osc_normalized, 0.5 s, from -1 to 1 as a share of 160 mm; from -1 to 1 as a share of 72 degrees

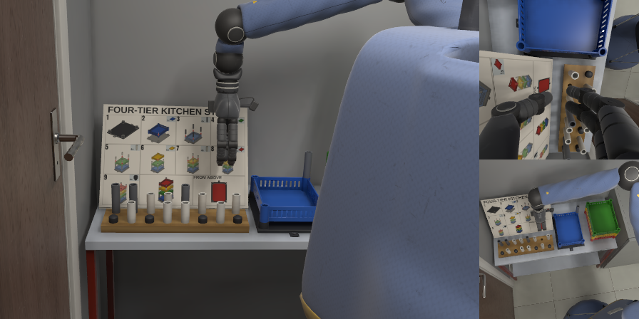R 799 -23 167, -6 2 -100, -91 40 6, 23, tips 0 -23 176, 15 22 178, -15 22 178. Camera -477 666 641, 82 -47 -31, -48 -87 5

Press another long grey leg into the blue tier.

[0.016, 0.600, -0.134, 0.000, 0.000, 0.000, 0.69, 0.000, 0.000, 0.000, 0.000, 0.000, 0.000, 0.000, 0.000, 0.000]
